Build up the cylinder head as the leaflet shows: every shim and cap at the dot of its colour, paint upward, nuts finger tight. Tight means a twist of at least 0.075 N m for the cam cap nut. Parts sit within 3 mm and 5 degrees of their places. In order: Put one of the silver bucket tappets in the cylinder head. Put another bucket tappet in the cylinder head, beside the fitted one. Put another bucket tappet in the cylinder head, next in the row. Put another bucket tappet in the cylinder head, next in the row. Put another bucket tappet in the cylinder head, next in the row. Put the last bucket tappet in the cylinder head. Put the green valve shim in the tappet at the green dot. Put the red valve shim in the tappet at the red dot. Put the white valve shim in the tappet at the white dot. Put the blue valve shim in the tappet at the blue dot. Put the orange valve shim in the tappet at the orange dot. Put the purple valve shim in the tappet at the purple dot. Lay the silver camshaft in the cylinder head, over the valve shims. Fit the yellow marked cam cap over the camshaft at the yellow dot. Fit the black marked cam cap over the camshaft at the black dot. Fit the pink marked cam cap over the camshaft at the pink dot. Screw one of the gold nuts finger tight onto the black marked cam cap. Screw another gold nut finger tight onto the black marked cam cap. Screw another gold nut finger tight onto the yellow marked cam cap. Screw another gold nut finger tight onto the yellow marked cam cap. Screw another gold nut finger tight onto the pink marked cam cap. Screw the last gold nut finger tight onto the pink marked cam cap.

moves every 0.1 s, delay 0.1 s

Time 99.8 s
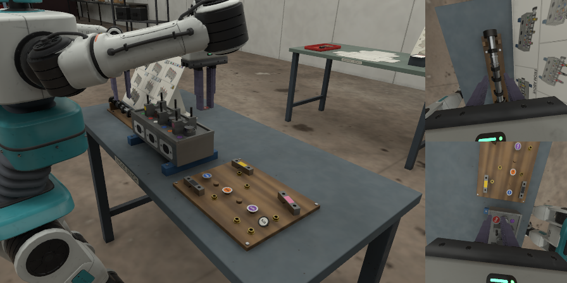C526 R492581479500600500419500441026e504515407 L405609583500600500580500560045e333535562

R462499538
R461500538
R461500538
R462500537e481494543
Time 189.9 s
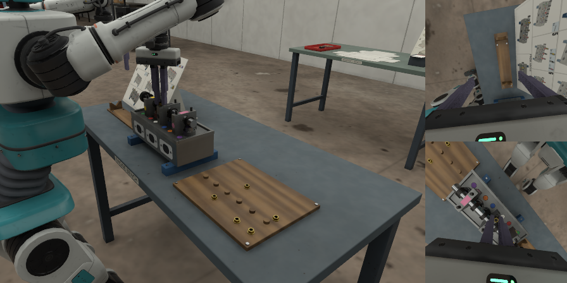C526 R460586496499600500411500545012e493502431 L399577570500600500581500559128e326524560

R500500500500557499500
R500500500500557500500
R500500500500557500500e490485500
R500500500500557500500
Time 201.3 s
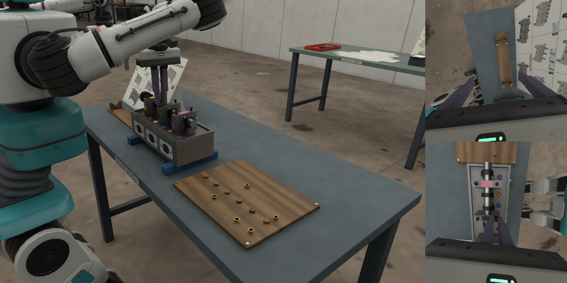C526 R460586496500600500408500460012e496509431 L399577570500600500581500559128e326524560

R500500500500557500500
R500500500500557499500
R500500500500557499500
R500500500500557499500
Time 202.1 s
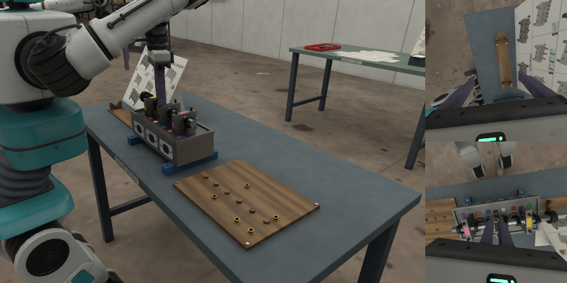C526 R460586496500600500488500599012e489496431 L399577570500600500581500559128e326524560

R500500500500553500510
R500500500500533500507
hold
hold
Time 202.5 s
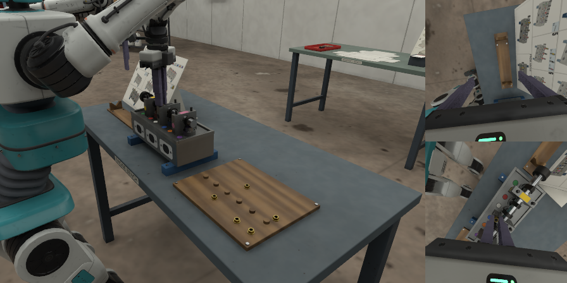C526 R460586496500600500547500588012e487493431 L399577570500600500581500559128e326525560

R500500500500496500500
R500500500500477500500e502503500
R500500500500456500500
R501500500500447500500
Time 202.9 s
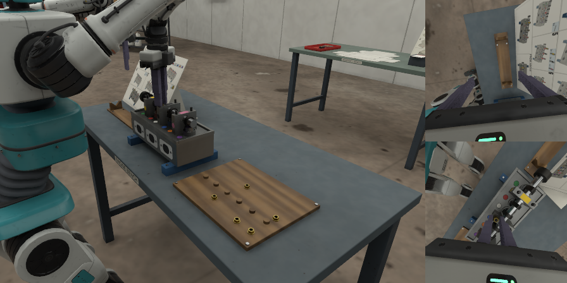C526 R460586496500600500525500597019e488494431 L399577570500600500581500559128e326525560

R500500500500445500500
R500500500500445500500
R500500500500445500500
R500500500500445500500
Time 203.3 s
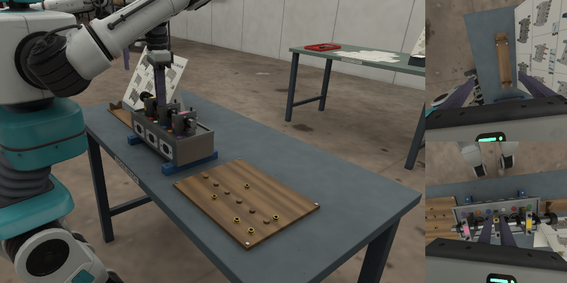C526 R460586496500600500445500584019e492501431 L399577570500600500581500559128e326525560

R500500500500445500500e505510501
R500500500500445500500
R500500500500445500500
R500501500500446500500
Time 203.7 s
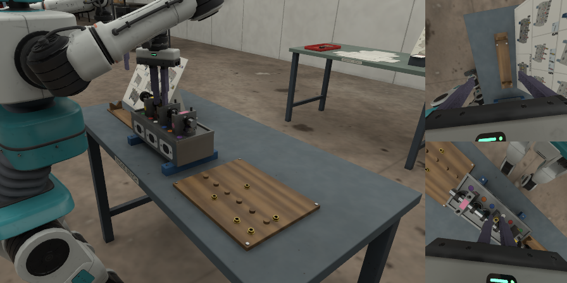C526 R460586496500600500401500515019e495506431 L399577570500600500581500559128e326524560

R500501500500446500500
R500500500499445500500e502508502
R500500500499445500500
R500500500500445500500
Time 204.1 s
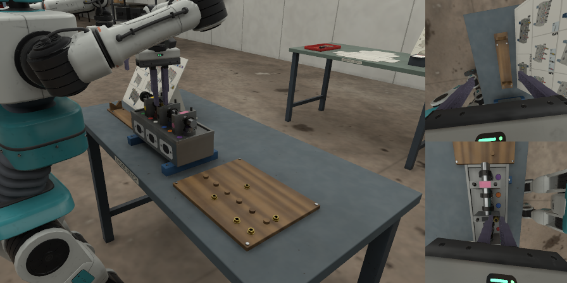C526 R460586496500600500422500437019e496511431 L399577570500600500581500559128e326525560

R500500500500445500500
R500500500500445500500e502507501
R500500500499445500500
R500500500499445500500
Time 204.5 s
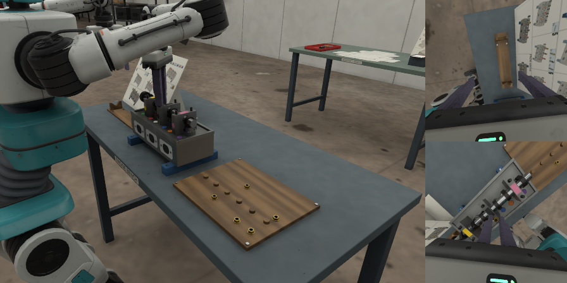C526 R460586496500600500495500400019e498514432 L399577570500600500581500559128e326524560

R500500500500449500489
R500500500500469501500
R500500500500489500500
hold
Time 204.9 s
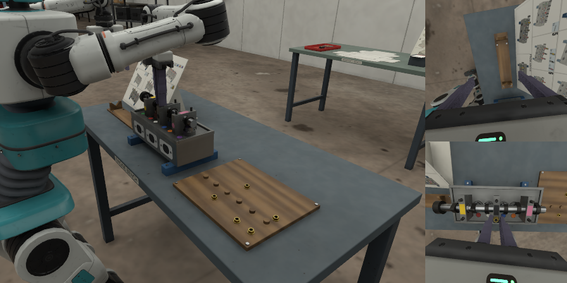C526 R460586496500600500552500414019e498517432 L399577570500600500581500559128e326524560

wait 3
R500500500500500500495
hold
hold
R500500500500525500500e498493500
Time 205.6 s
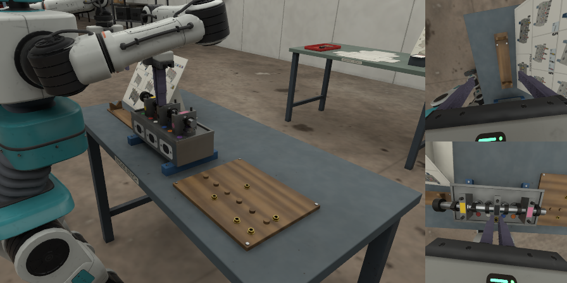C526 R460586496500600500552500415012e498517432 L399577570500600500581500559128e326524560

R500500500500549500500
R500500500500557500500
R500500500500557500500
R500500500500558500500e497489499
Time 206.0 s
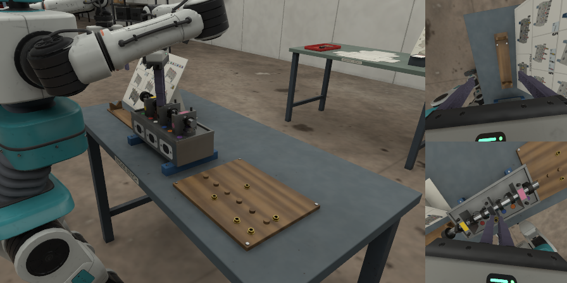C526 R460586496500600500475500403012e497514432 L399577570500600500581500559128e326524560

R500500500500558500500
R500500500500558500500
R500500500500558500500
R500500500500557500500e495488499
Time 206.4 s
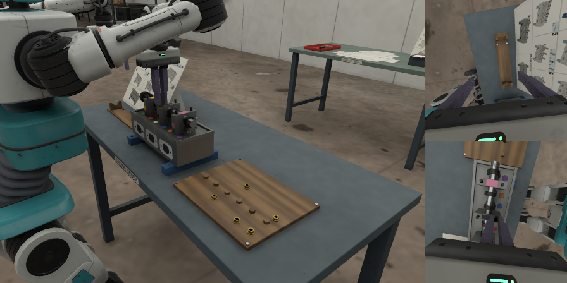C526 R460586496500600500409499458012e496509431 L399577570500600500581500559128e326524560

R500500500500557499500
R500500500500558499500
R500500500500558499500
R500500500500558499500e494486500
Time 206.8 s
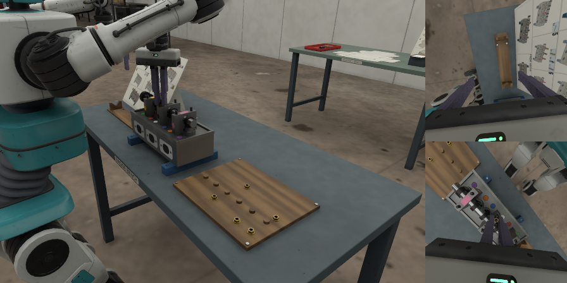C526 R460586496500600500410500543012e494504431 L399577570500600500581500559128e326525560

R500500500500558499500
R500500500500557500500
R500500500500557500500
R501500500500558499500e489483500
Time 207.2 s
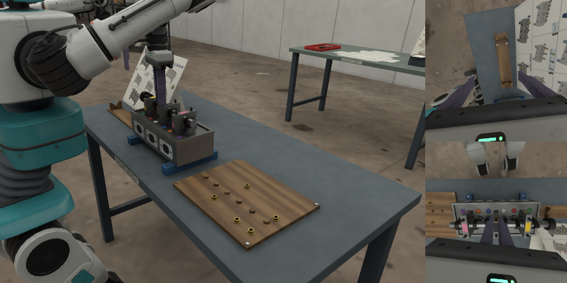C526 R460586496499600500475500597012e491499431 L399577570500600500581500559128e326524560

R501500500500558499500
R501500500500558499500
R501500500500554499500
R501500500500534500500
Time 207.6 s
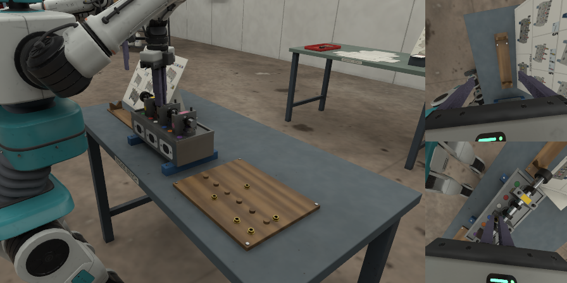C526 R460586497500600500549500587013e487493431 L399577570500600500581500559128e326525560

R500500500500512500500
hold
hold
R500500500500500500510
R500500500500500500509
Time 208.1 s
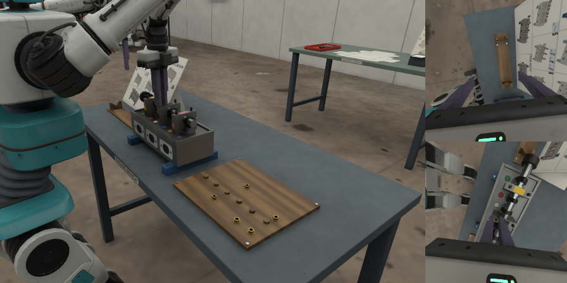C526 R460586496500600500565500576014e486491431 L399577570500600500581500559128e326525560

hold
hold
hold
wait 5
R500491500
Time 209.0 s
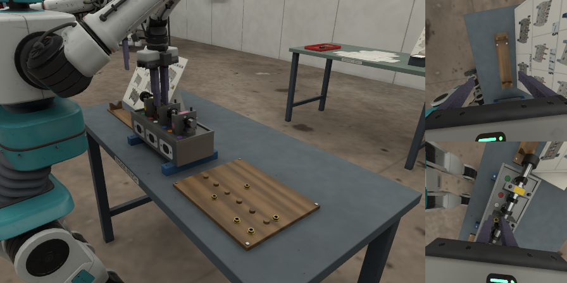C526 R460586496500600500565500576023e485491431 L399577570500600500581500559128e326525560

R501483498500498500500
R506482489500490500500
R513486478500480500500
R520492467500469500500
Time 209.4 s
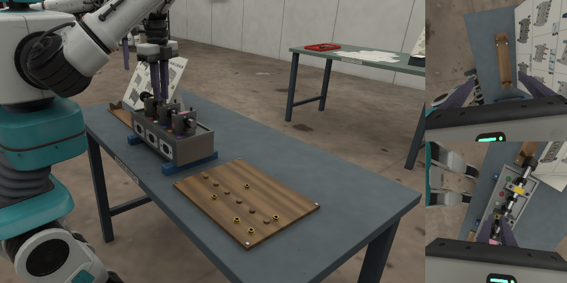C526 R461581494500600500560500580023e486490427 L399577570500600500581500559128e326525560

R525498459499461500500
R527502456499457500500
R526504456499456500500e517518451
R525508456499456500500e513521451
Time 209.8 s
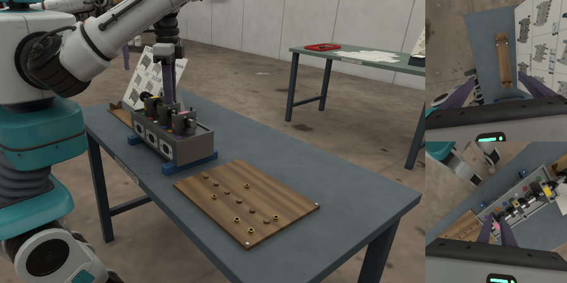C526 R471579478500600501509499600023e495495408 L399577570500600500581500559128e326525560

R525513458499456500500e510524453
R524519459499456500500
R523524461499456500500
R523528463500456500500
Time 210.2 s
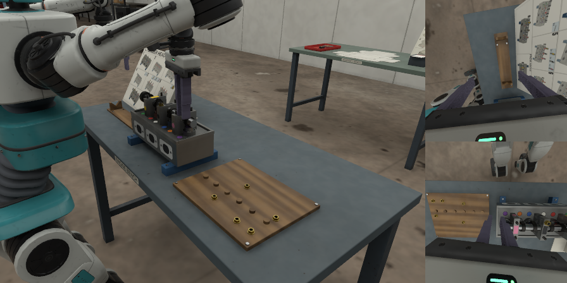C526 R484586457500600500438499578023e500510382 L399577570500600500581500559128e326525560

R522531463499456500500
R521532464499455500500
R522531465500455499500
R522531464500456499500
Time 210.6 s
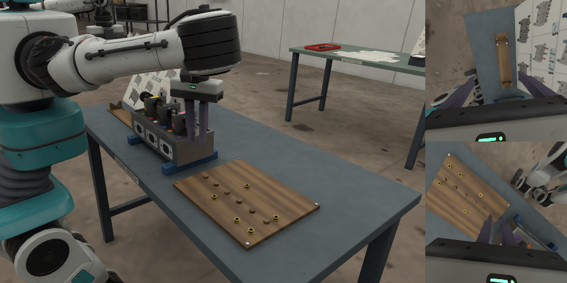C526 R494599441499600500403499522023e497524364 L399577570500600500581500559128e326525560

R521532465500457500500
R517536470499464500500
R513537478499473499500
R508530488500484499500
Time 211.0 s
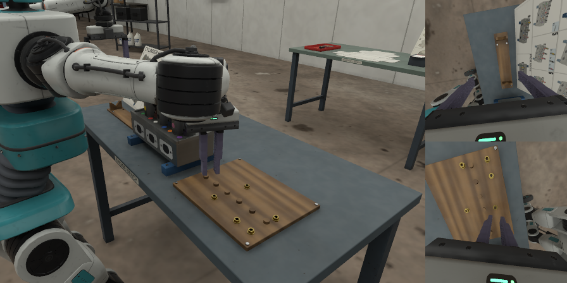C526 R502615427499600500406499465023e491533353 L399577570500600500581500559128e326525560

R503520495500494500500
R501510499
R500503501
R500500500
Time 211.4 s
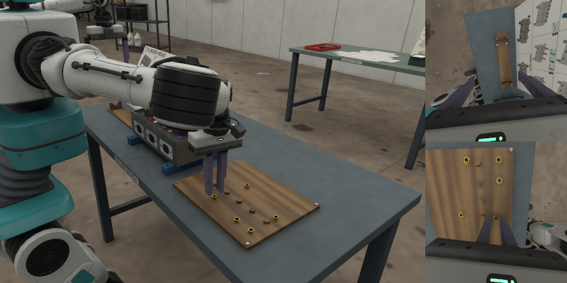C526 R503622425499600500410499456023e491534354 L399577570500600500581500559128e326525560

hold
hold
hold
R500505500
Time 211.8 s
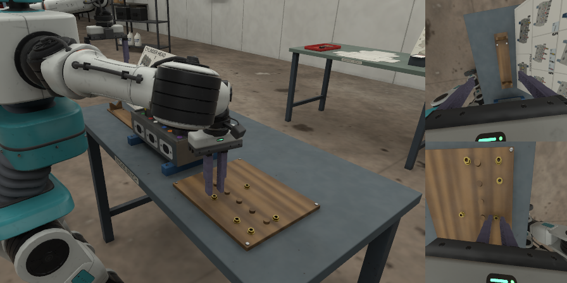C526 R503622424500600500410500456023e491534353 L399577570500600500581500559128e326525560

R500510500
R500511500
R500509500
R500505500
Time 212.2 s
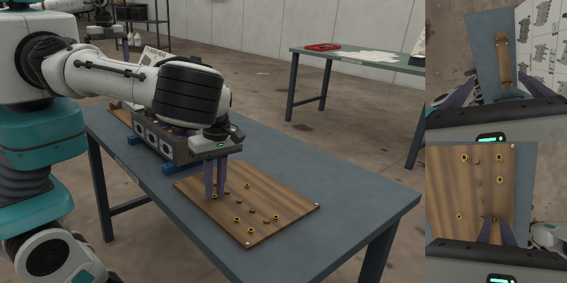C526 R503627425500600500410499456023e492534355 L399577570500600500581500559128e326525560

hold
hold
R499500500501500500478
hold
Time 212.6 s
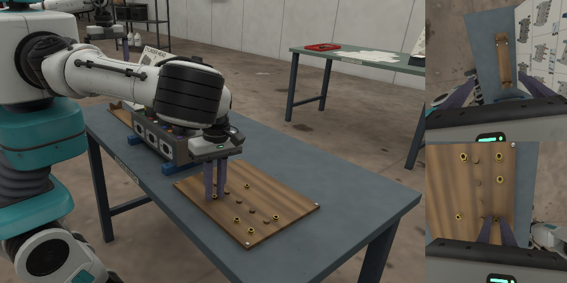C526 R503627424500600500410500456023e492534355 L399577570500600500581500559128e326525560

R500500500
hold
hold
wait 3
R500491500
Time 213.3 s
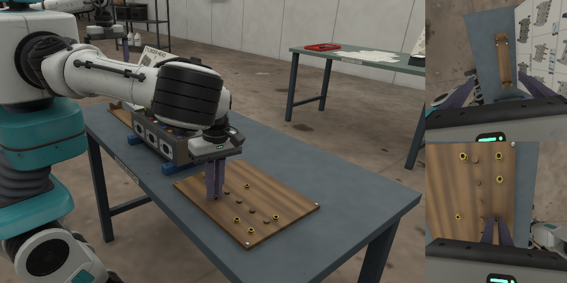C526 R503627424500600501410500456012e492534354 L399577570500600500581500559128e326525560

R500481502500498500500
R497471509499491500500
R492465517499482500500
R489464527500472500500
